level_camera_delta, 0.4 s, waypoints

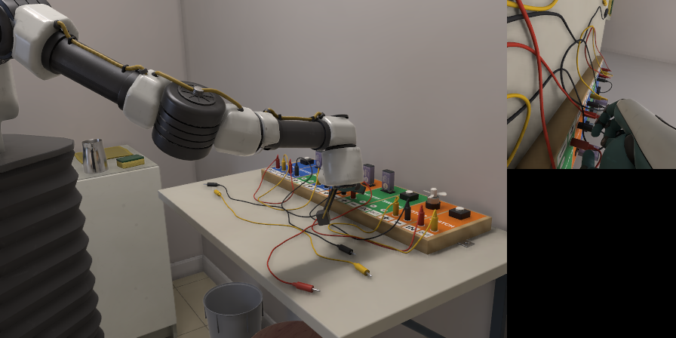R 212 342 997, 66 49 57, -62 -6 78, 9, tips 17 29 108, 18 64 108, 7 43 72, -10 40 64, -22 39 56. Base. Camera 1261, -1 28 96, 100 5 0

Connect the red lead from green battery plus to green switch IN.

R490461491495513508503t500499498i500502500m500500502r500500502l501499503 B500500501
